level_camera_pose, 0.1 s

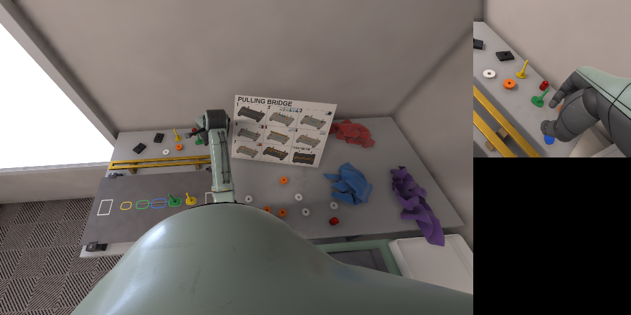R -148 705 550, -8 100 -3, -35 0 94, 16, tips 19 31 149, 20 81 150, 8 52 89, -13 49 80. Base. Head -10 58. Camera 822, 0 84 54, 100 0 0
R463676388492600497465500594016t500500500i500500500m500500500r500500500 B500500500 E500500

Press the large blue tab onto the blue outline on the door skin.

R472678393493600498476500597016 E501500
